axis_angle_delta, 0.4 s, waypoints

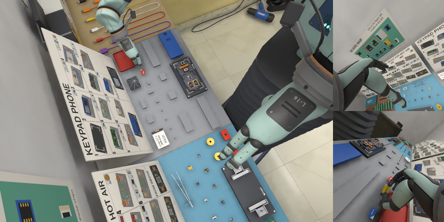R 354 -495 18, -15 5 -99, 33 94 0, 11, tips 14 22 90, 15 55 91, 6 36 61. L 471 -29 463, 0 0 -100, -100 0 0, 81, tips 13 10 103, 18 -89 104, 3 -90 105. Base. Camera 614 -52 799, -23 -25 -94, -71 70 -1

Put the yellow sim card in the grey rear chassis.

right position: -0.6 0.3 0.4; rotation: 0.00 -0.03 -1.00 10.9; gripper: 1.1; thumb: 0.0 0.0 0.0; index: 0.0 0.0 0.0; middle: 0.0 0.0 -0.1
left position: 0.0 0.0 0.1; rotation: 0.96 -0.27 0.06 0.1
